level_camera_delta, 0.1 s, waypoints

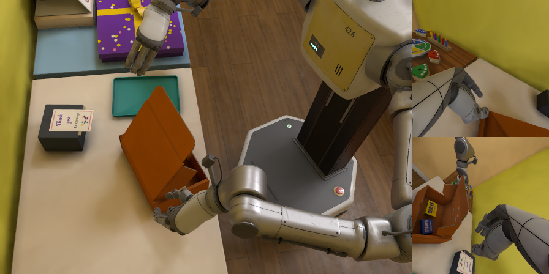R -129 753 708, -47 86 -21, -7 -28 -96, 28, tips 15 29 134, 24 73 135, 7 73 135, -11 73 131. L -51 870 379, -50 69 53, 57 -20 79, 15, tips 15 -29 134, 16 -73 135, 7 -47 80, -11 -44 71. Base. Camera 1016, 5 84 55, 100 -5 0

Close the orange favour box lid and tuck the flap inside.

R507490492511486509501t500500500i500500500m500500500r500501500 L487500502503504499501t499500499i500500500m500500500r500500500 B500500500
